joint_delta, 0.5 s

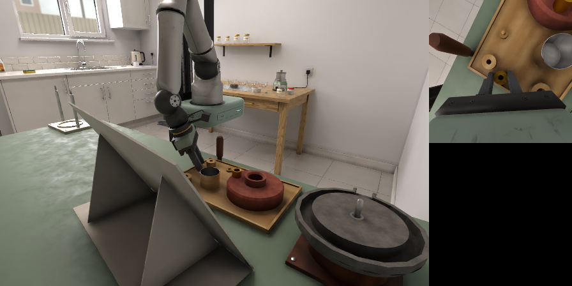R joints 70 42 4 118 34 34 -131, 278 -339 28, 27 29 -92, 57 -82 -9, 31. Torso joints 533. Base. Camera 737 -872 374, -56 75 -36, 80 60 0

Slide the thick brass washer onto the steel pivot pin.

R503446519523522482507470 B500500500
